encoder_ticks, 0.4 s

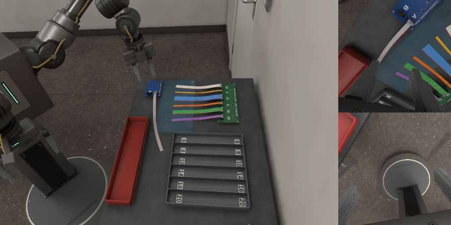R joints 150 -9 -132 96 -28 54 -157, 457 17 225, 0 0 -100, 0 -100 0, 110. L joints 7 120 4 132 -69 22 116, 347 486 158, 18 0 -98, 37 92 7, 45. Torso joints 631. Camera 992 66 774, -53 41 -74, 69 71 -10
3755,1948,543,3143,1727,2657,259,110,2127,3417,2094,3548,1264,2300,3364,45,631

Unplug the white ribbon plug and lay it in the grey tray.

3754,1948,543,3143,1727,2656,259,110,2426,3360,1813,3513,1263,2175,2831,45,632
